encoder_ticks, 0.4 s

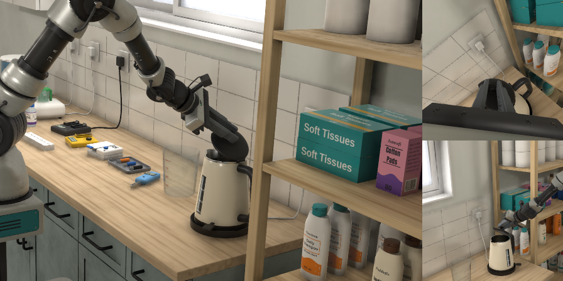R joints 39 29 43 118 39 -24 172, 665 -39 282, 83 -7 -55, -43 -70 -56, 23. Torso joints 291. Camera -511 -1483 785, 58 76 -27, 80 -59 6
2492,2375,2543,3395,2494,1771,4009,23,291

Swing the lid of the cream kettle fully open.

2751,2528,2805,3398,2483,1734,4026,0,290
